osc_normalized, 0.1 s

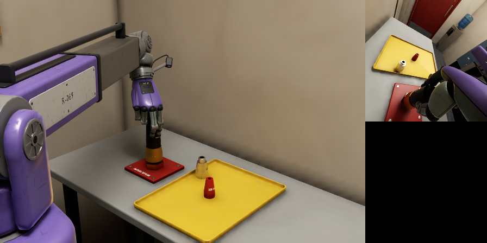R 603 386 926, 3 8 -100, -35 -93 -9, 31, tips 16 22 122, 25 67 123, 6 69 122, -8 28 65, -17 31 57. Base. Camera -109 -681 1483, 56 73 -39, 79 -61 -1

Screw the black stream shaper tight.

[0.000, 0.000, 0.000, 0.000, 0.001, 0.098, 0.33, 0.000, 0.000, 0.000, 0.000, 0.013, 0.000, 0.000, 0.013, 0.001, -0.006, 0.000, -0.006, -0.006, 0.000, -0.006, 0.000, 0.000, 0.000]
